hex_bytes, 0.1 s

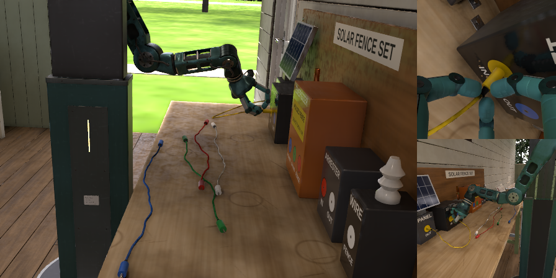R 211 393 1523, 69 72 -5, 29 -34 -89, 13, tips 0 -15 136, 12 7 136, -13 8 136. Base. Camera 469, 1 32 95, 100 -5 0

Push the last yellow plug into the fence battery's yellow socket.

800800800800800800E1A8007E88008248178017E7814802800800800
